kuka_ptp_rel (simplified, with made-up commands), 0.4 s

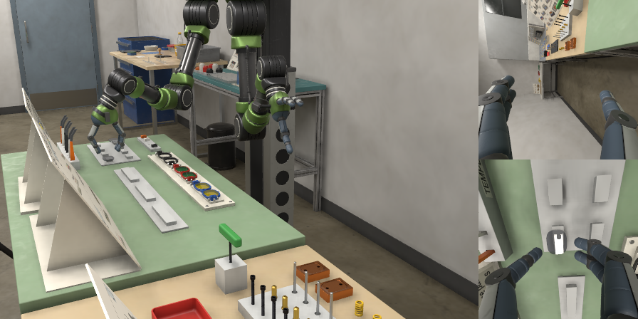R joints -39 29 86 -22 -82 -147, 572 124 936, 0 0 -100, -100 -5 0, 49, tips 0 -34 146, 12 33 147, -12 33 147. L joints 80 0 140 0 -108 0, 163 690 1087, 17 94 -31, -5 -31 -95, 126, tips 0 75 145, 12 -74 147, -12 -74 147. Torso joints 619. Base. Camera 862 1908 1429, -39 -87 -30, -91 41 -2

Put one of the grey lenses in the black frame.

R: PTP_REL {A1 0.09, A2 0.05, A3 -0.13, A4 0.06, A5 0.10, A6 -0.04}
L: PTP_REL {A1 -0.05, A2 -0.01, A3 0.03, A4 -0.04, A5 -0.01, A6 0.03}
